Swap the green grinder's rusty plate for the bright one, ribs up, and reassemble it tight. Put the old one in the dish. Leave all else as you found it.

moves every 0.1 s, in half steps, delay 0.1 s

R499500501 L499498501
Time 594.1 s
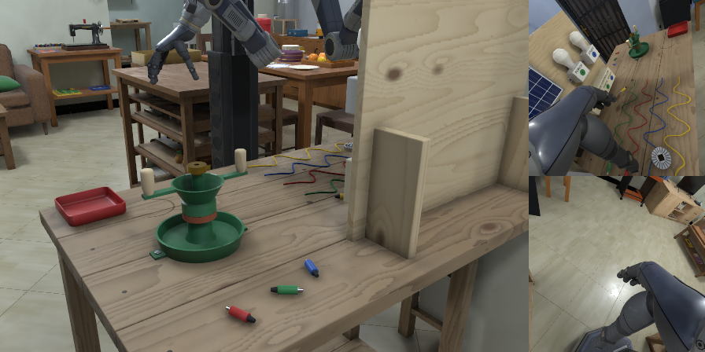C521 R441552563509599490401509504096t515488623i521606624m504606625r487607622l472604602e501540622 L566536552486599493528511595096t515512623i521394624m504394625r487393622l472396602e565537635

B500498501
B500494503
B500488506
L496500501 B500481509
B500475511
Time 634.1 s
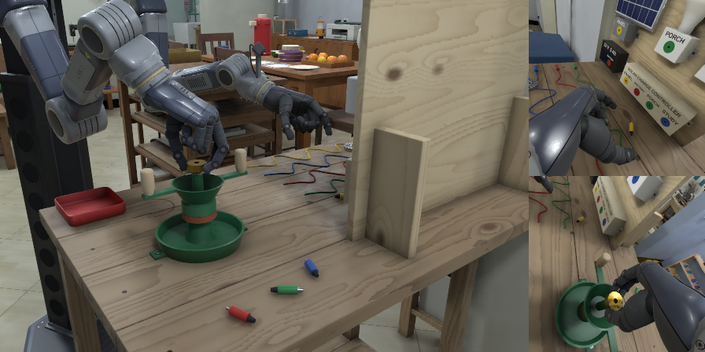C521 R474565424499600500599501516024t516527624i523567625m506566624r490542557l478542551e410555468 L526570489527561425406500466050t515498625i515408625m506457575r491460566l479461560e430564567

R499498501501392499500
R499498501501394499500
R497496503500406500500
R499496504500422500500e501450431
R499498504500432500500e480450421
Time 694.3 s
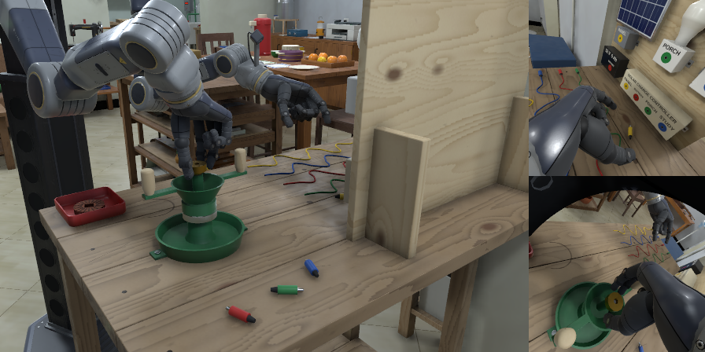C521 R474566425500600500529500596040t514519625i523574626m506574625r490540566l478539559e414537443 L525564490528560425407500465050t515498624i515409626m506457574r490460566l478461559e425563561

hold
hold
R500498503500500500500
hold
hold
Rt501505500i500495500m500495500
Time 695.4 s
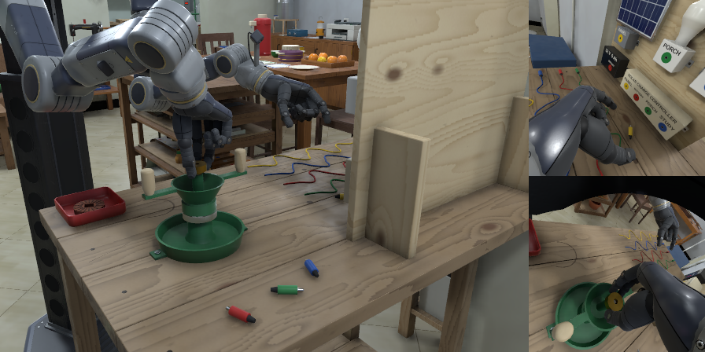C521 R474566425500600500527500596025t515526625i524567625m506567625r490540565l479539559e414536443 L525564490528560425407500464050t515498624i515409626m506457574r490460566l478461559e425563561

R499498504500550500500t501514496r500500497l501500497
R500498506499592499500t502514496i499492498m500494498r500500497
R500496506499614499500r500500497l501500498
R499498504500618500500r500500497l500500498
R501498504500618500500r500500497l500500498
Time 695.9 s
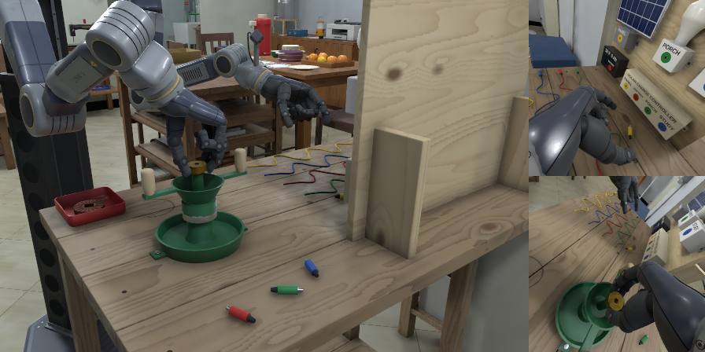C521 R474566425500600500588500547024t514527624i524566625m506566625r491540560l479539555e405552455 L525564490528560425407500465050t515498624i515409626m506457574r490460566l478461559e425563561

R501498504500618500500
R501498504499618499500r499501498l500501498
R500498503497618500500
R500496503499618501500
R500498503500618500500t504514496r500501499l500501499
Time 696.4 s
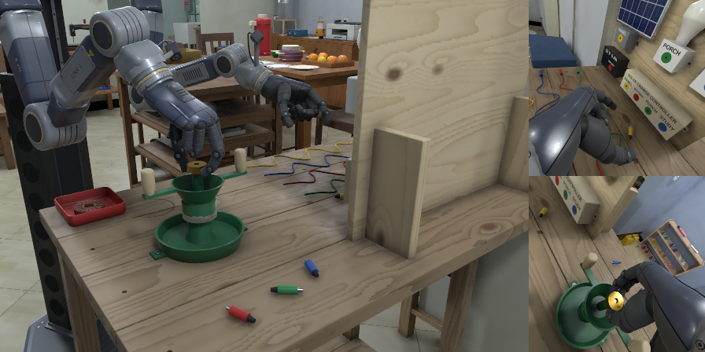C521 R474566425500600501581501442023t514527624i524566625m506566625r490541558l479540552e399560471 L525564490529560425407500464050t515498624i515409626m506457574r490460566l478461559e425563561

R501498501497618500500
R501496501499620501500
R501496501499620501500r500501499l500501499
R501496501499616501500
R499496501499598501500
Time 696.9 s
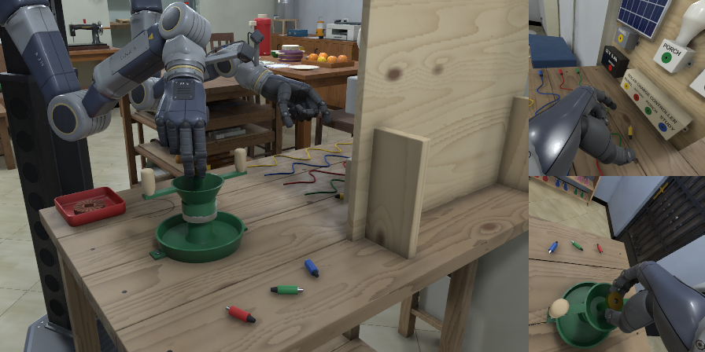C521 R474566425501600501484501401024t515527624i524566625m506565625r490542556l478542551e414554474 L525564490529560425407500464050t515498624i515409626m506457574r490460566l478461559e425563560

R499496501499578501500
R499494499499570501500e564454516
R499494499499572501500e576440542
R499494499501576501500e585422554
R497494500501578501500m500497499r500501500e583406541
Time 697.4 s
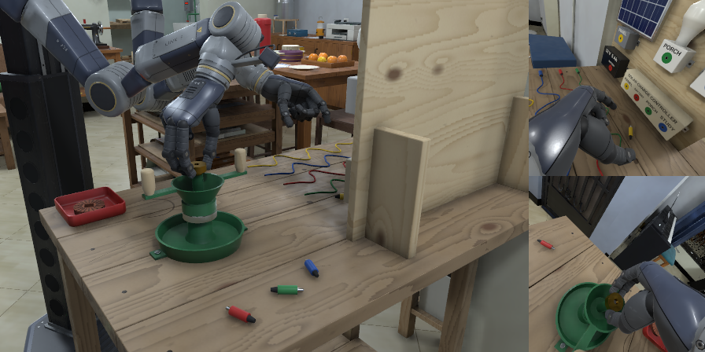C521 R474567424501600500423501436024t514526624i524564625m506564624r490542556l478542551e432540482 L526564491529560425407500464050t515498624i515409626m506457574r490460566l478461559e425563561

R500496503499560501500e562418520
R500494503499528501500
R499494501
hold
Rt505516496
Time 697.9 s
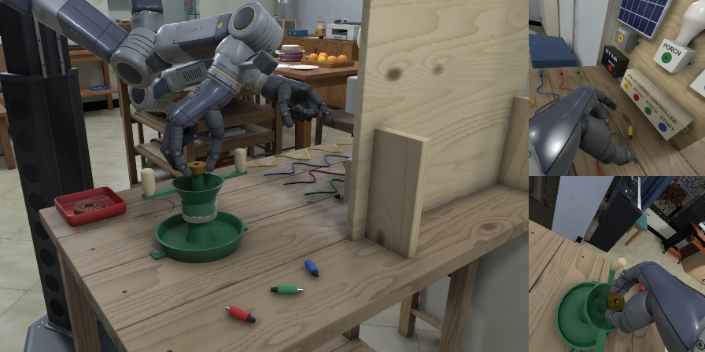C521 R474567425500600500408500460024t514526624i524565625m506565625r490543556l478542551e439530485 L526564490528560425407500464050t515498624i515409626m506457574r490460566l478461559e425563561

Rt502508498i499497499m500498499
Rt499500500i500499500m500499500e507490501
Rt500498500i500501500m500501500
Rt500498500i500503500m500503500e507488504
R500496503500472500500t501497500i500504500m500504500e499504530
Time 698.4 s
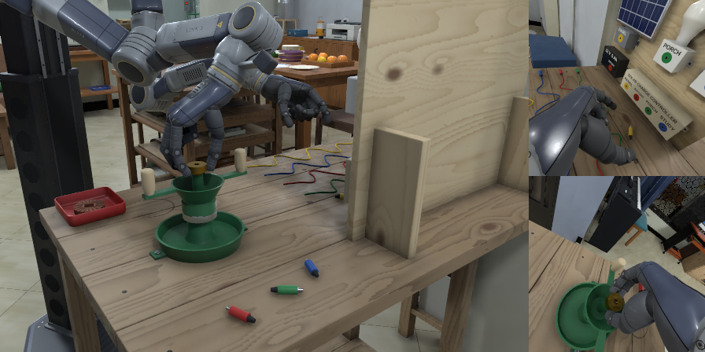C521 R474566424500600499408500460028t514523624i524567625m506567625r490543556l478542551e440529486 L525564490528560425407500465050t515498624i515409626m506457574r490460566l478461559e425563561

R500498503501424501500t501496500i500506500m500506500r500499502l500499501e473540558
R499500504501392501500i500505500m500505500r500500504l501498505
R499498504500384500500m500504500r500499504l500499503
R499498501500382500500l501498503
R499498499500380500500i500501500r500497504l501498503
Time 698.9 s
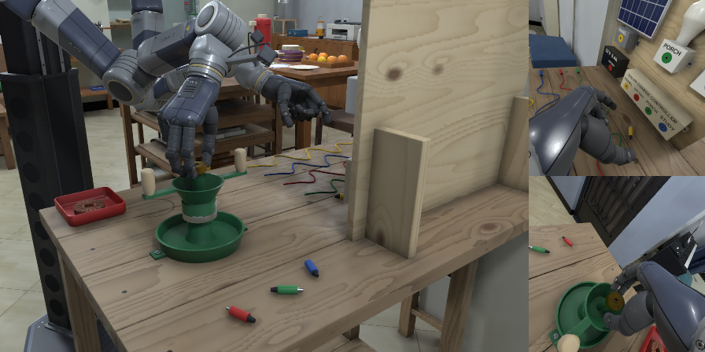C521 R474566425500600501477501403039t515520624i524573625m506574625r490542560l478540555e426546498 L525564491528560425406500465050t515498624i515409626m506457574r490460566l478461559e425563561

R499500501500382500500r500498504
R499500501500382500500
R499498501500382500500r500500502l500500502
R499498501500382500500r500500502
R499500501501382499500
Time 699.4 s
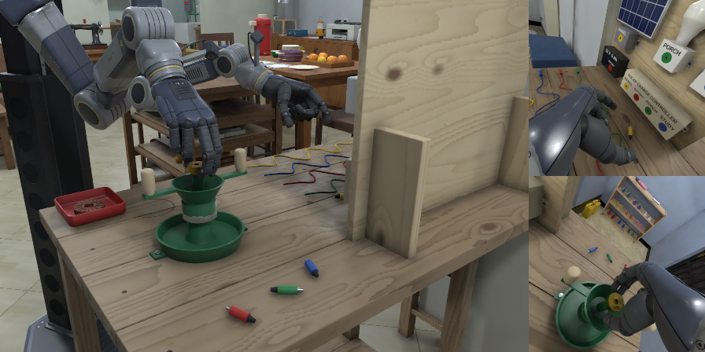C521 R474566425499600500577501437039t515519624i524574625m506574625r490540565l479538559e414555492 L525564490528560425407500465050t515498624i515409626m506457574r490460566l478461559e425563561

R497500500501382499500l500501501
R497500500501380499500
R497498503503380500500
R497498503501382501500
R497498500500382500500
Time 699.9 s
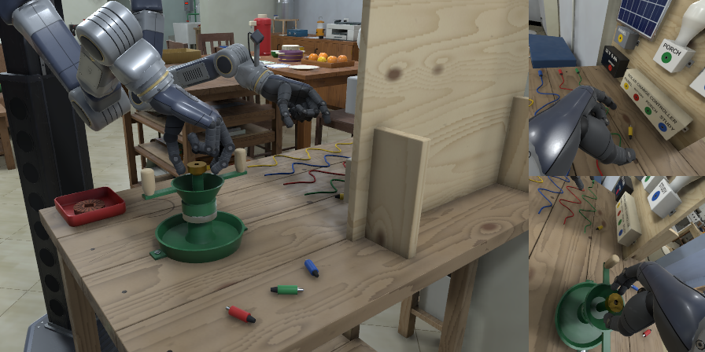C521 R475566425500600499591501542039t515519624i524574625m506574625r490540566l479539560e421548471 L526564490528560425407500464050t515498624i515409626m506457574r490460566l478461559e425563561

R497496500501400499500e509458412
R496496501501434499500e480478421
R496498501501458501500e468488434
R496500501501466501500e470486442
R497500503500468500500e477482449
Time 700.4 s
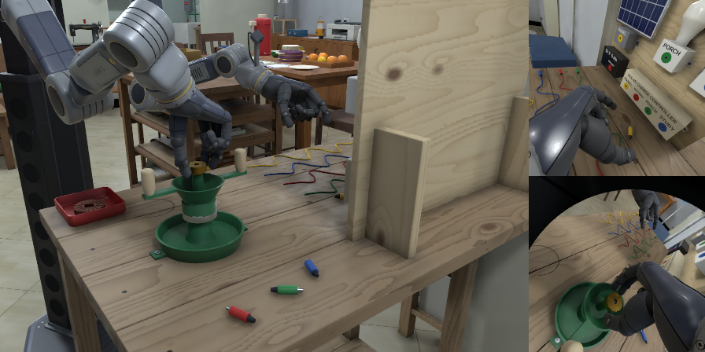C521 R474566425500600500549500587039t515519624i524574625m506574625r490540566l479539560e417541451 L525564490528560425407500465050t515498624i515409626m506457574r490460566l478461559e425563561

R499498504500468500500e483476455
R500498503500466500500e489470458
R499498501500476500500
R499498501501490499500
hold
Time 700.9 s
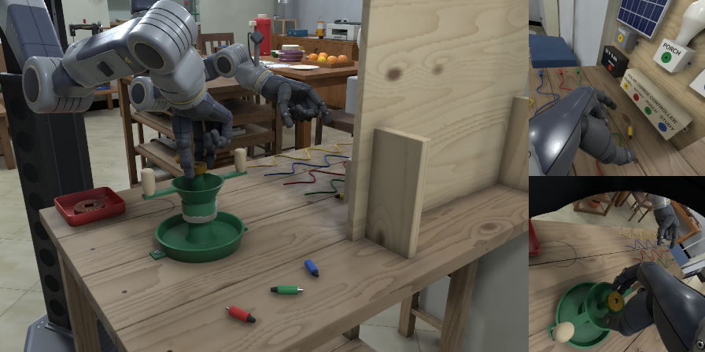C521 R474566425500600500527500596039t515519624i524574625m506574625r490540566l479539560e415536443 L525564490528560425407500464050t515498624i515409626m506457574r490460566l478461559e425563561

hold
R497498503
Rt500509500i500491500m500491500
Rt500512500i500488500m500489500
Rt500511500i500489500m500489500
Rt501502499i500500499m500500499
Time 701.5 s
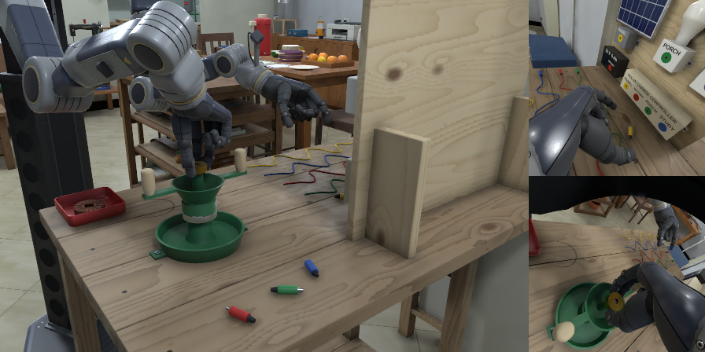C521 R474566425500600500527500596025t515526625i524566626m506566626r490540566l479539560e415537443 L525564490528560425407500464050t515498624i515409626m506457574r490460566l478461559e425563561

R499500501499500501500t501508497i499499498m500499498r500501498l500500498
R499500501499508501500t502514496i498496498m500496497r500500497l501500497
R500498503499544499500t501512497r500500497
R499498504499582499500t501512497i499493499m500494498r500500497l501501497
R499498504500600500500m500495499r500500497
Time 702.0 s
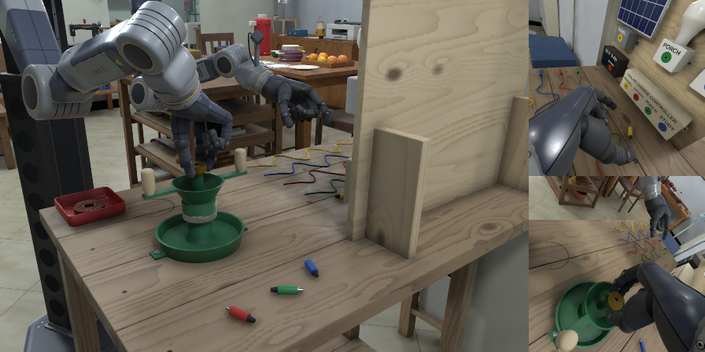C521 R474566424500600499556501583024t514527624i523566625m506566624r491540562l479540556e410543447 L525564490528560425407500465050t515498624i515409626m506457574r490460566l478461559e425563561

R499498504500606500500t502512497r500500497l500500498
R499498504499606499500r500500497l500500498
R500498503499604499500
R500498503500604500500t504513497r499501497l500501498
R501498504500606500500
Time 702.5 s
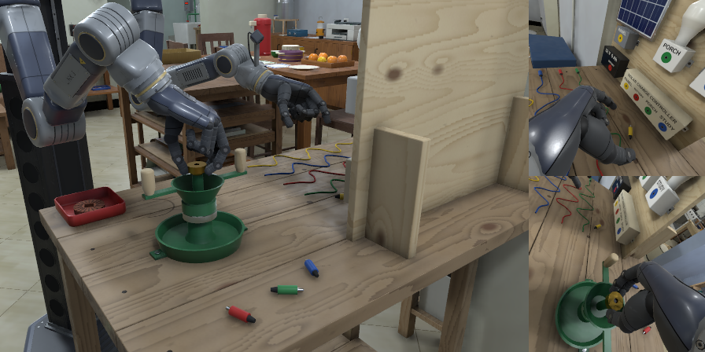C521 R474566424500600500600500499024t514527624i524566625m506566625r490540558l479540553e401558464 L525564490528560425407500464050t515498624i515409626m506457574r490460566l478461559e425563561

R500498503500606500500
R500498503500604500500r500501499l500501499
R501498504499604501500
R500498503497604500500
R501498501497606500500i499493498r500502499
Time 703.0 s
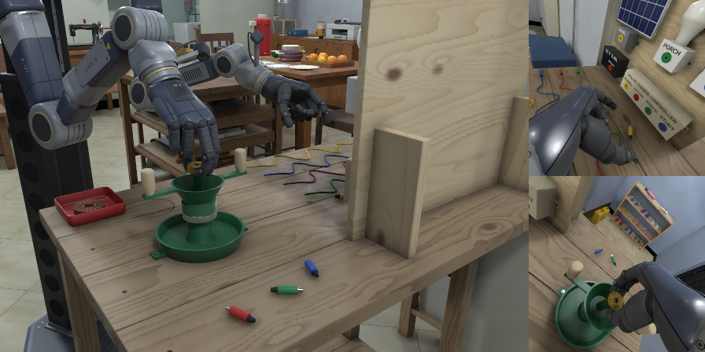C521 R474566425500600500554500416024t515527624i524566625m506566625r490541556l478542551e401560474 L525564490529560425407500464050t515498624i515409626m506457574r490460566l478461559e425563560

R501498501500600500500
R501496501500562500500
R500496500499522501500
hold
R499496501
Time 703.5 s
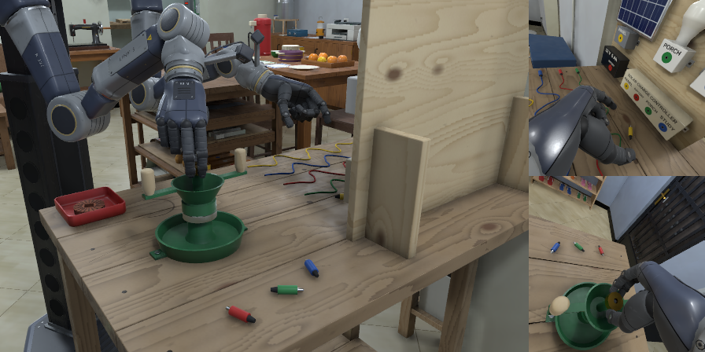C521 R474566425500600499509499400024t513527624i524566625m506566625r490543556l478542551e409557475 L525564490528560425407500464050t515498624i515409626m506457574r490460566l478461559e425563560

Rt505516496i499493498m499494498
Rt506525491i498488496m499490496
R499498501500504500500t506527491m500489496
R500498500500528500500t506528490i498486496m500488496
R500496500500552500500e538476490
R500496500500562500500t507528490m499488495
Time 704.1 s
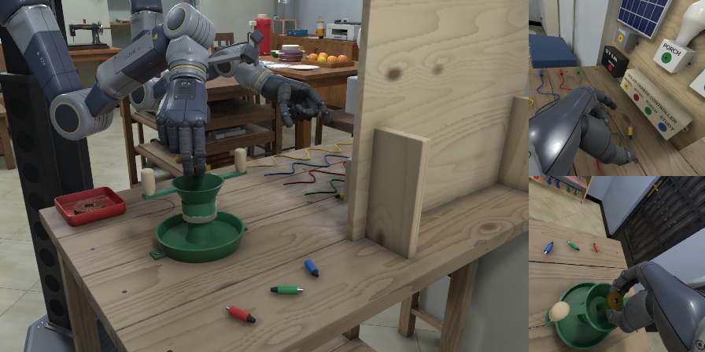C521 R474566425500600499489499401022t512528624i524565625m506565625r490543556l478542551e412555474 L525564490529560425407500464050t515498624i515409626m506457574r490460566l478461559e425563561

R497498500500564500500t509528490
R497498500500566500500
R497496500500562500500t512529490e555462516
R496496501500540500500
Rt516529490
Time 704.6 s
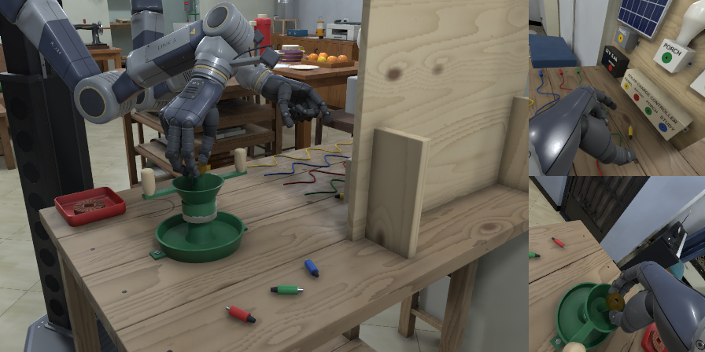C521 R474566425500600499441499419021t508528624i525563625m506565625r490543556l478542551e424547476 L526564490528560425407500464050t515498624i515409626m506457574r490460566l478461559e425563561

hold
hold
R497496500501530499500t517529489e535470530
R497496500501552499500e558448547
R499498501499538499500
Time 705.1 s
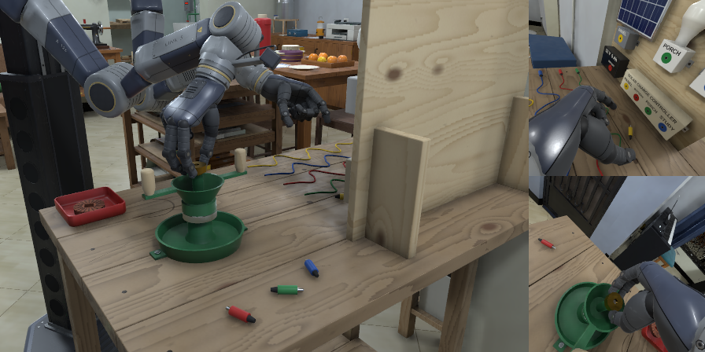C521 R474566425500600500427500432020t508528624i525564625m505563624r490543556l478542551e430542481 L525564491529560425407500464050t515498624i515409626m506457574r490460566l478461559e425563561

Rt519529489i496486495m500490496
R499496499500504500500
Rt521529489i495484495
Rt516522493i496488496m500492497e508490503
Rt506508499i499496499m500497499
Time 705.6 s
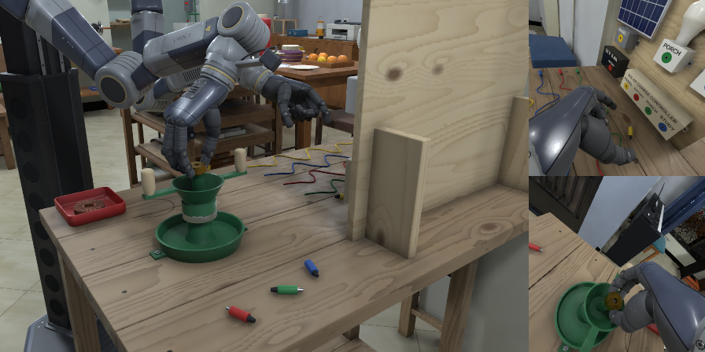C521 R474566425500600500423500436021t508528624i525565625m505563624r490543556l478542551e432540483 L526564490528560425407500464050t515498624i515409626m506457574r490460566l478461559e425563561

Rt500499500i501500500m500501500e508490506
Rt500498500i500502500m500502500
R501492499t501497500i500503500m500504500e511488508
R500468500t501497500i500504500m500504500e520478514
R497444503499498499500t505489500i499511500m500513500r500498504l501498502e521476518
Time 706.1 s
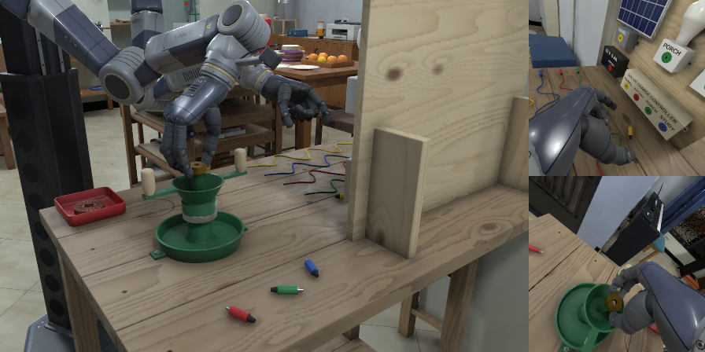C521 R474564424500600500423500437029t507524624i526569626m505567625r490543556l478542551e434538485 L526564490528560425407500464050t515498624i515409626m506457574r490460566l478461559e425563561

R489434511490484490500t506483500i499516499m501518500l500499503e500500540
R479442518480470480500t506487500m501513500r500498506l500498506e473530564
R467464521473460470500t503494500i499506500r500500504e441558571
R462484521472454466500t502499500r500500504l500500503
R460492520473450462500l501500502
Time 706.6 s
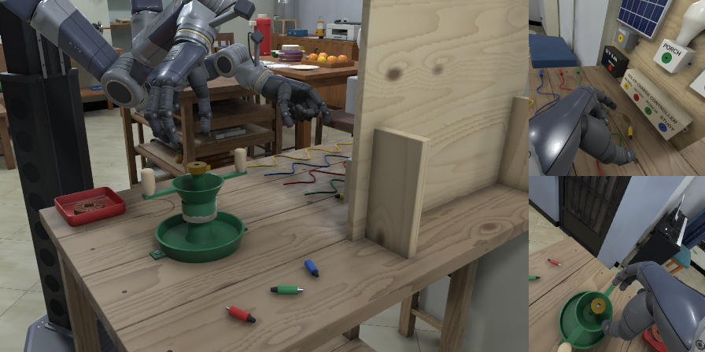C521 R469552428523596485444501417060t514509624i524584625m506584625r490541563l478539558e423548500 L525564491528560425406500465050t515498624i515409626m506457574r490460566l478461559e425563561

R462496518477448455500r500500502e360588496
R462496518482448453500r500500502e344578477
R463494517486450455500l500500501
R466494514492454458500r500499501
R470496513496462462500
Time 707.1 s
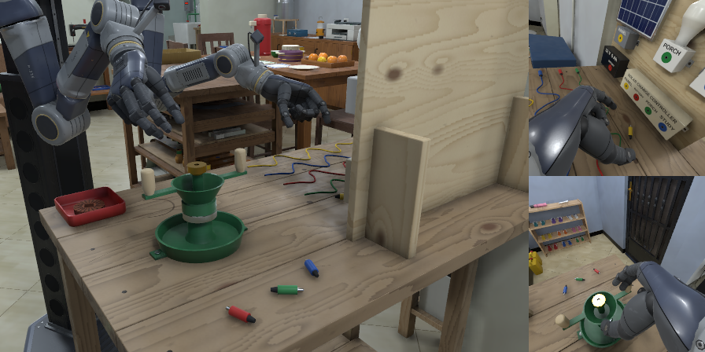C521 R461550433566575492489499401060t515509624i524584625m506584625r490541566l479539559e381566494 L525564490528560425406500465050t515498624i515409626m506457574r490460566l478461559e425563560

R477498511500470469500
R487498507501482482500
hold
hold
hold
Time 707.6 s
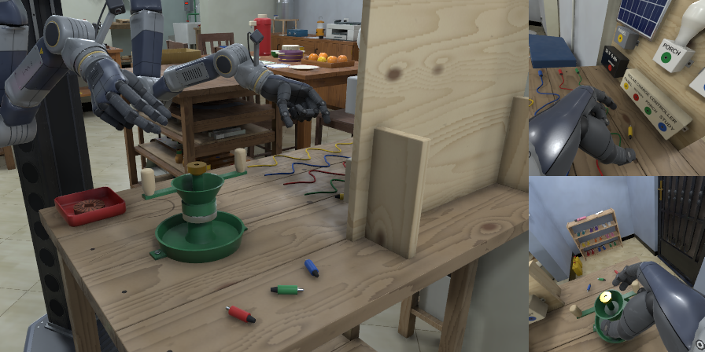C521 R459549434577564502503500400060t515509624i524584625m506584625r490540566l479539560e364565489 L525564490528560425407500464050t515498624i515409626m506457574r490460566l478461559e425563560

hold
hold
R496500501
hold
hold
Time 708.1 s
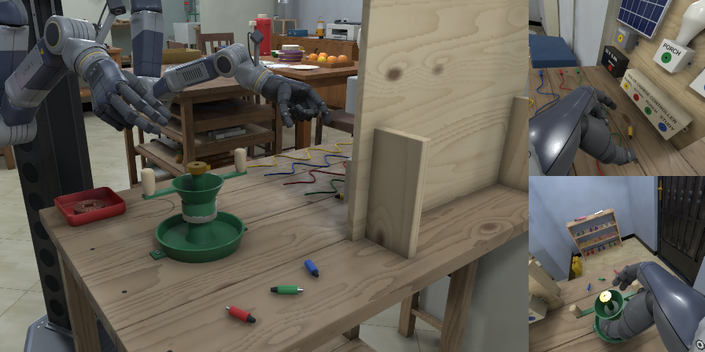C521 R458549434577564502503500400060t515509624i524584625m506584625r490540566l479539560e363565489 L525564490528560425407500464050t515498624i515409626m506457574r490460566l478461559e425563560

hold
hold
hold
hold
hold
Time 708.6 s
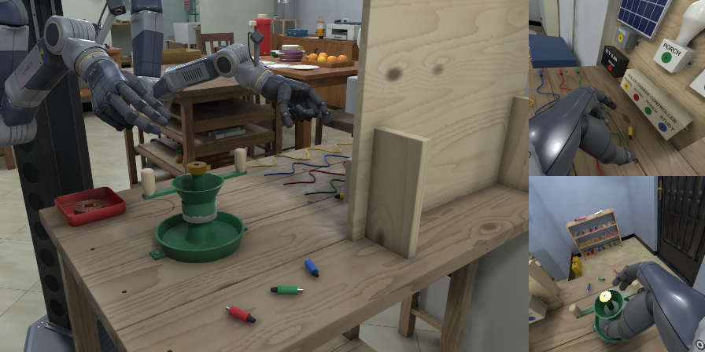C521 R458549434577564502503500400060t515509624i524584625m506584625r490540566l479539560e363565489 L525564490528560425407500464050t515498624i515409626m506457574r490460566l478461559e425563560

hold
hold
hold
hold
hold
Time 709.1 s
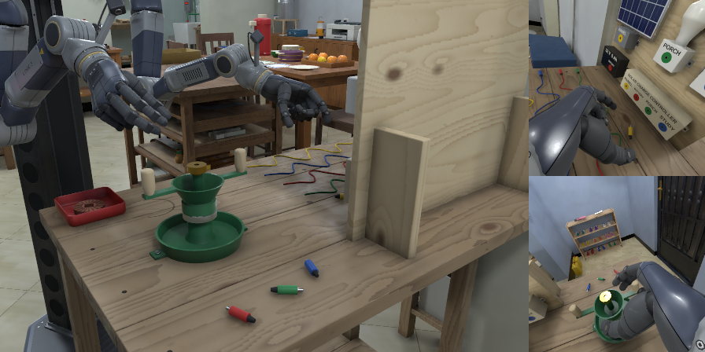C521 R458549434577564502503500400060t515509624i524584625m506584625r490540566l479539560e363565489 L525564490528560425407500464050t515498624i515409626m506457574r490460566l478461559e425563560

done
